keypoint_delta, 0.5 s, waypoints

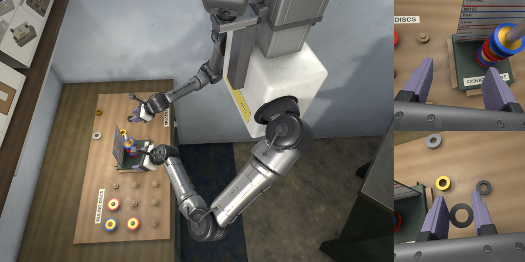R -307 1101 737, -76 64 3, 3 0 100, 33. L -252 1066 485, -75 64 16, 20 0 98, 70. Base. Camera 2068, 0 86 51, 100 1 0

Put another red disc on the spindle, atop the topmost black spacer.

R488390407520499454493499439 L482553323485500477509500473
